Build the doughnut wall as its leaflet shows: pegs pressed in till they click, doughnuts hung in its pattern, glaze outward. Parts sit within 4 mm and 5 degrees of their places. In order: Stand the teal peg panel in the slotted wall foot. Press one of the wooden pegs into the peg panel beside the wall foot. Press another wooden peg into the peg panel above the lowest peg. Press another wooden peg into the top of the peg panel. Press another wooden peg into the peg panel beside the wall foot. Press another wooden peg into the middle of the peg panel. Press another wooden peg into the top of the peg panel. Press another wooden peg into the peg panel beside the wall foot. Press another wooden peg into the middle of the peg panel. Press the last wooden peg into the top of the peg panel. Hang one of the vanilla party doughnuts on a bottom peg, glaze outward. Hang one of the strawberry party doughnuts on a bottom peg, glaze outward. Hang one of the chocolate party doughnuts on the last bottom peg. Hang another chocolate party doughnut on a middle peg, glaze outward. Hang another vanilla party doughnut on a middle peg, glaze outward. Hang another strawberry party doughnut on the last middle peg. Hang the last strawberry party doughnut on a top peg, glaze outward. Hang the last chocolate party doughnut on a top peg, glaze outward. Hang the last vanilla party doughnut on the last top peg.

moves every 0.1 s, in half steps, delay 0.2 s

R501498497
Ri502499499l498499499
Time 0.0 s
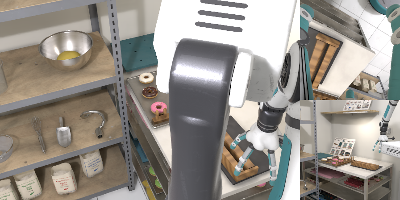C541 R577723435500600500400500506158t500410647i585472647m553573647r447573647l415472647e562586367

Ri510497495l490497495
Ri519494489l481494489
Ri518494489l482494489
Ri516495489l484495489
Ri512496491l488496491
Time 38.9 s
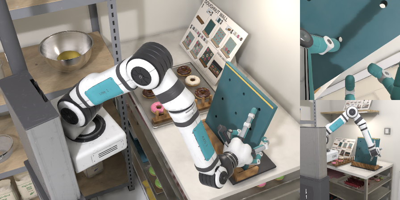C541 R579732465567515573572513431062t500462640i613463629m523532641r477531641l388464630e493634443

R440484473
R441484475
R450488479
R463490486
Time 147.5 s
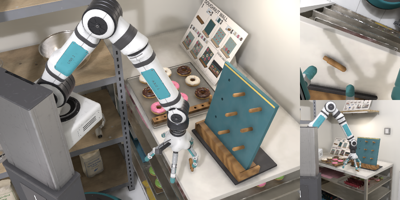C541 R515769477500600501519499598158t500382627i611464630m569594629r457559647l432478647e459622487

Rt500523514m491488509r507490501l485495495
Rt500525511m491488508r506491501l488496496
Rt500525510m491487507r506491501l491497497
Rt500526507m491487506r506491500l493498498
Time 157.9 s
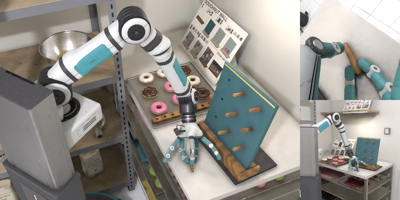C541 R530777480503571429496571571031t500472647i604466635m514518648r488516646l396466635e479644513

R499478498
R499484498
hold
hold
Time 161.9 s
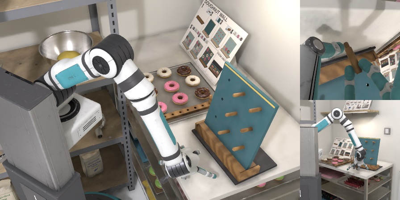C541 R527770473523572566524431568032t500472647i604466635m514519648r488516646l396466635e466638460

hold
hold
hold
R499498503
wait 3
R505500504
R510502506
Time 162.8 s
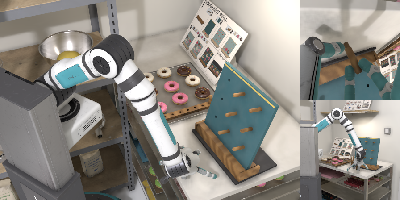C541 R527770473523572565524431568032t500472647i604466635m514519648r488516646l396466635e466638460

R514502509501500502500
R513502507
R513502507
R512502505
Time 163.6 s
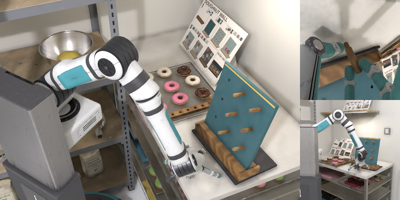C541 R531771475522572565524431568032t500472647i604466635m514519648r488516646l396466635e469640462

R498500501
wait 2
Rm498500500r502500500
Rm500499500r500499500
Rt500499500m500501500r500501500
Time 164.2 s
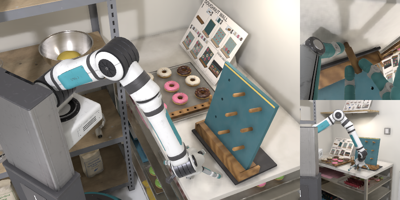C541 R531772475522573565524431568032t500472647i604466635m514519648r488516646l396466635e470641461

Rm500501500r500501500
Rt500498500m500502500r499502500
Rt500498500m501502500
Rt500495500i501500500m503504499r497505500
Ri504499497m504506499r495508500l496499498
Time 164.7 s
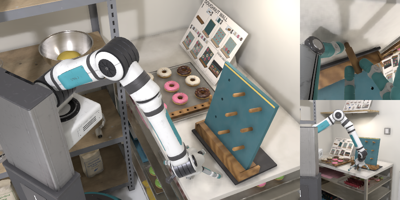C541 R531772475522573565524431568034t500471647i604466635m515520649r487516647l396466635e470641461

Rt500498500i505498496m503504499r496507500
Rt500501500i505498496l496499498
Rt500503500l495498496
Ri503499498m500500499
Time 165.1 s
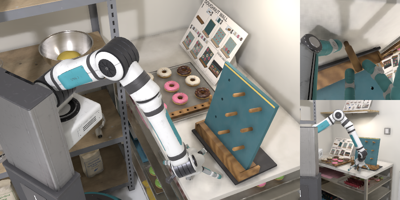C541 R531772475522573565524431568046t500466647i607465633m518525647r483523647l392465633e470641461

Ri502499498
hold
hold
hold
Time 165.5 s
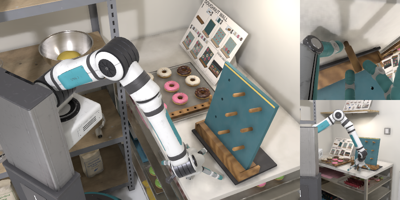C541 R531772475522573565524431568046t500469647i612463630m518525647r482525647l388463630e470641461

hold
hold
hold
hold
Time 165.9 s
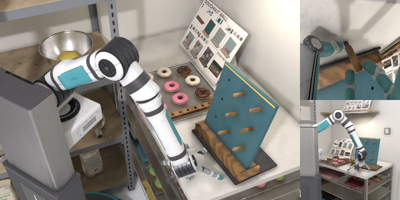C541 R531772475522573565524431568046t500469647i612463629m518525646r482525647l388463629e470641461

hold
hold
hold
hold
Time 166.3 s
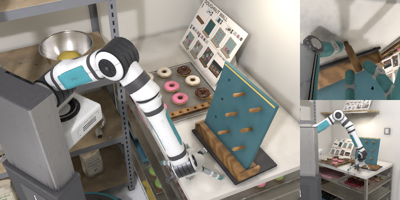C541 R531772475522573565524431568046t500469647i612463629m518525646r482525647l388463629e470641461

hold
hold
hold
hold
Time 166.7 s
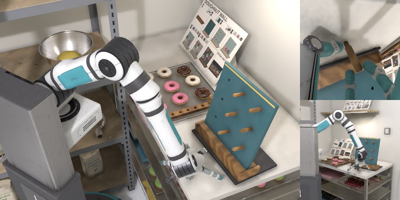C541 R531772475522573565524431568046t500469647i612463629m518525646r482525647l388463629e470641461

hold
hold
hold
hold
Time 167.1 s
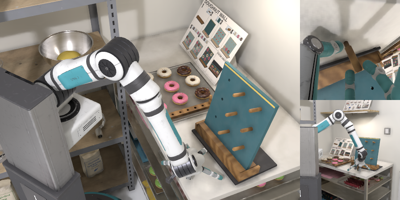C541 R531772475522573565524431568046t500469647i612463629m518525646r482525647l388463629e470641461

hold
hold
hold
hold
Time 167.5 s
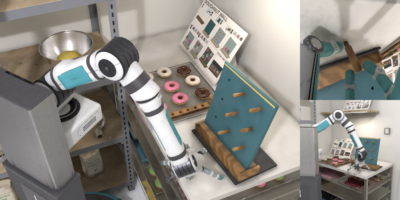C541 R531772475522573565524431568046t500469647i612463629m518525646r482525647l388463629e470641461

hold
R499496503488500504500t500502500r501499500
R501492506477500508500t500504500m498497500r502497500
R500490509472500508500t500508497i499501501m496495498r504494498l501501501
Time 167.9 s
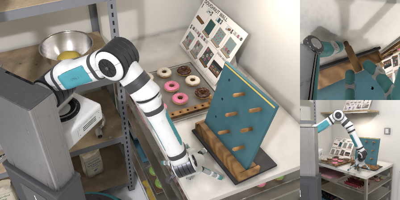C541 R531772475522573565524431568046t500469647i612463629m518525646r482525647l388463629e470641461

R498492510472500508500t500501500i501500500m499500500r501499500l499500500
R500492509472500511500t500500501m499499500r501500500
R501492511472500511500t500508497i498501502m496494498r505494497l502501502
R501492511471500509500t500499500i499500501m500500501r500500501l501500500
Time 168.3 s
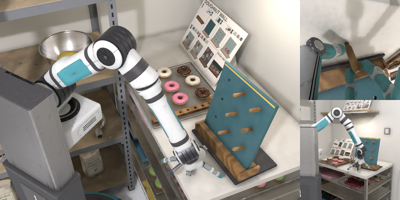C541 R531771476518584551528446579036t500475645i612463629m516522645r485521646l388464630e468635469

R499492512472500508500t500498501m501500501r499501501l499500499
R501492511472500508500t500495502l496499496
R500494509472500511500l498499498
R500496509472500511500m500501500l496499496
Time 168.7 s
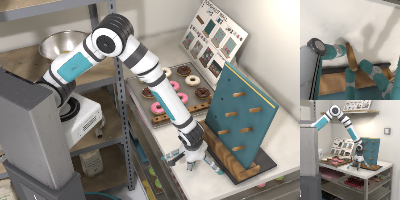C541 R532770478511594533531466589034t500475646i612463629m515521646r486520646l391464632e466630477

R501498511472500508500
R501498511472500508500
R500496509473500510500
R500498504483500507500
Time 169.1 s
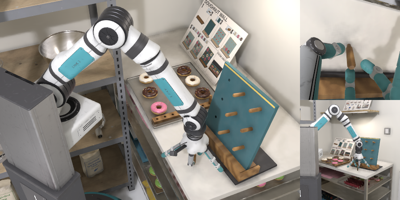C541 R532770479504599513533486593037t500473647i613463629m516522646r485521647l389464631e467628484

hold
hold
hold
hold
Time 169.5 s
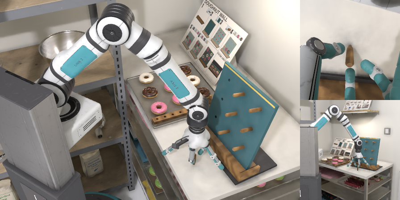C541 R533770480500600500533500594037t500473647i613463629m516522646r485521647l389464631e468629488

hold
Rt500503500m498497500r502497500l498499498
Rt500505500m497496500r503496500
Rt500505500r503496500
Rt500505500m497496500r503496500
Rt500505500m497496500r503496500
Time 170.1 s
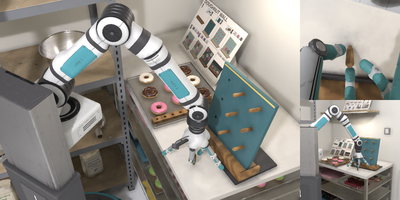C541 R532770480500600500533500594031t500477647i613463629m514519647r486519647l389464631e468629488

Rt500505500m497496500r503496500
Rt500505500m497496500r503495500
Rt500505500m497496500r503495500
Rt500505500m497496500r503495500
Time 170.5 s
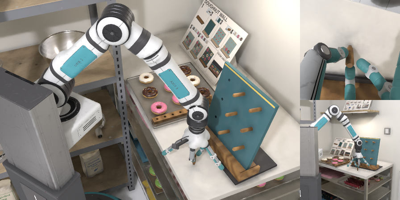C541 R532770480500600500533500594020t500483647i613463629m511515647r490515647l389464631e468629488

Rt500505500m497496500r504495500
Rt500502500m497495500
Rt500507495m496494496r505494495
Rt500520486i497501502m489486488r511485487l502500501
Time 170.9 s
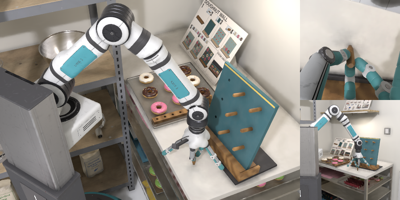C541 R532770480500600500533500594011t500487648i613463629m509512648r492511648l389464631e468629488

Rt500530475i494502505m484478479r516478478l504501504
Rt500531474i494502505m483477478r517476477l507502506
Rt500530475i494502505r517477478l506502505
Rt500530476i494502505l506502504
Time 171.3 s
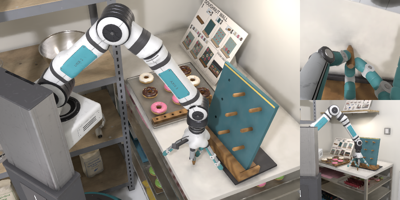C541 R532770480500600500533500594007t500489645i608464633m508510646r493509646l393465634e468629488

Ri494502505l504502503
Ri494502504l503501502
R498486501i494502504r517476478l505502503
R498464501
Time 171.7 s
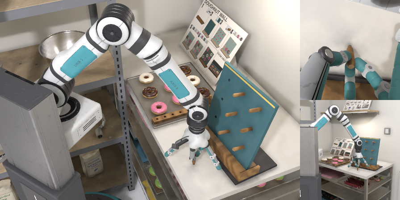C541 R532770480500600500533500594007t500489645i602467638m508510646r493509646l399467639e468629488

R496438502498500496500i495502503
R496418505496502493500l504501502
R497422511494504485500l504501502
R496448518493508474500i497501501l504501502
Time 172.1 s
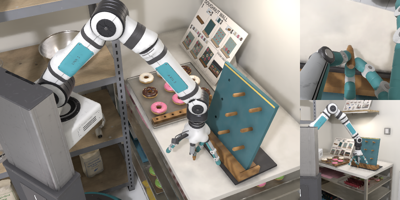C541 R532761480501600500533500594007t500489645i596469642m508510646r493509646l404469642e464625489

R496472522493510465500i497501501m483477478l504501502
R496488522496510463500
R496496522501510463500i497501501l503501501
R498498522505510463500
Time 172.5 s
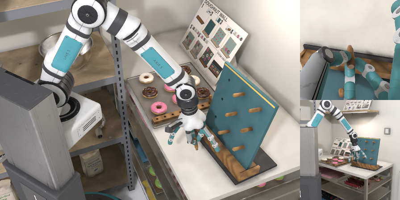C541 R533751484521598494538497592007t500489645i592470644m508510646r493509646l408470644e451616493

R499498523510510463500
R499498523515510465500
R498498522519510467500
R498498522522510468500
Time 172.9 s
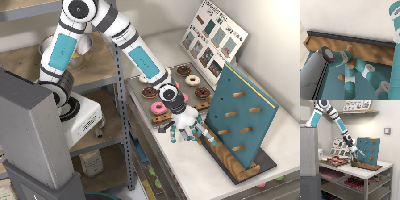C541 R533750489546589496543482589007t500489645i589471645m507510646r493509646l411471645e445613495

R496500522525508471500
R498500522527508474500
R500500521530506475500
R499500519531506477500t500529477
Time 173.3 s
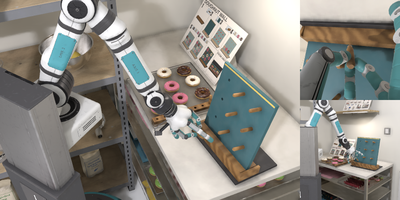C541 R533750494565576506542458581007t500489645i589471645m507510646r493509646l411471645e444613494

R500498516533506480500
R500498516535506481500
R500500518535506481500
R500500516534504484500
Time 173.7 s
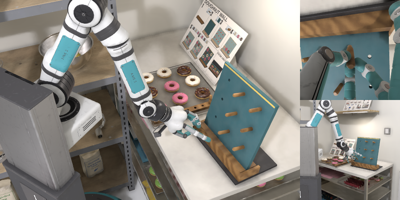C541 R534749498576562518537435566007t500489645i589471645m507510646r493509646l411471645e449615492

R500500516535502486500
R500500516536502487500
R500500516537502489500
R502500517537500489500
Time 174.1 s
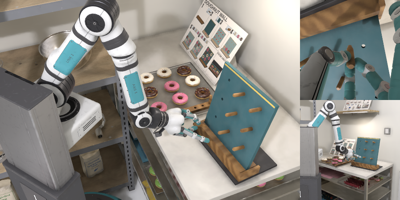C541 R534749502584546530530416545007t500489645i589471645m507510646r493509646l411471645e457620488

R507502517536500490500
R512504518531498490500
R519504519525498491500
R529506521518498495500
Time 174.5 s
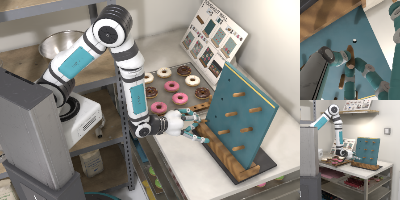C541 R536749506587531539524405521007t500489645i589471645m507510646r493509646l411471645e466628484

R526506518
R512502510504500498500
hold
R497498499500500500500
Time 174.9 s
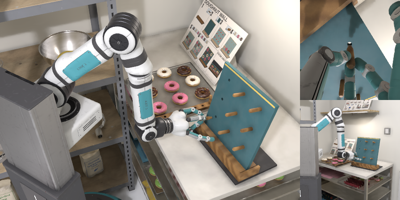C541 R541750510587523543521403511007t500489645i589471645m507510646r493509646l411471645e473634485

hold
hold
hold
R505502502503500496500
R513504502503498494500
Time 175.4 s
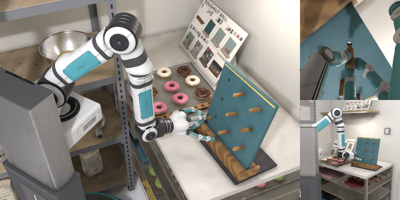C541 R541750510587523543521403510007t500489645i589471645m507510646r493509646l411471645e473635485

R515504503
R514502506501500497500
R510502506
R508500507t500529478m482477478
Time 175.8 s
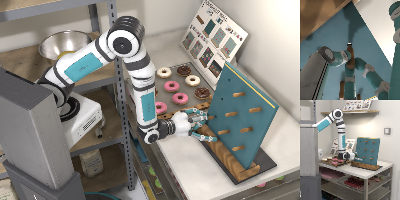C541 R544751510587520544518402509007t500489645i589471645m507510646r493509646l411471645e475637485

R509500504
R509502504
R512502505
R514502509
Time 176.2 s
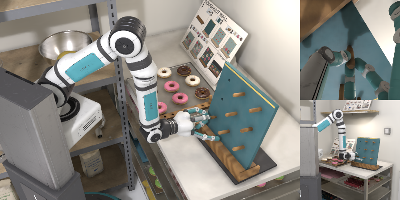C541 R546751512588519544517402509007t500489645i589471645m507510646r493509646l411471645e476638486

R514502509
R514502509
R513502507
hold
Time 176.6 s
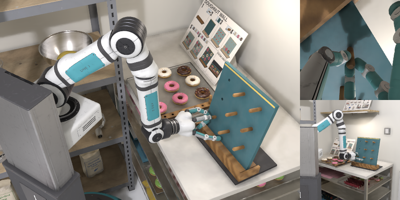C541 R547752512588519544517402509007t500489645i589471645m507510646r493509646l411471645e477639487

R506500503
R504500503
hold
hold
R502500504t500516490m490487490r510487490
